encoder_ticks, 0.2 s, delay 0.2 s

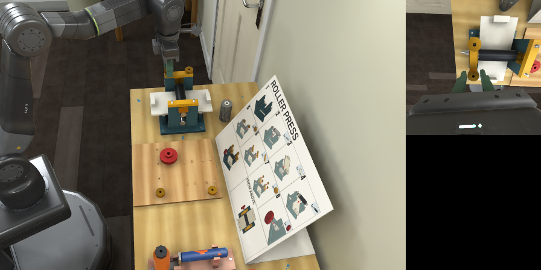R joints -5 32 53 0 95 22, 616 -19 151, 0 0 -100, -29 -96 0, 31. Torso joints 227. Base. Camera 198 -833 937, 37 52 -77, 85 -52 5
1994,2417,2652,2049,3124,2294,31,227,0,0,2048

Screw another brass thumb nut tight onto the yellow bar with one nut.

1992,2418,2650,2047,3127,1706,31,227,0,0,2048
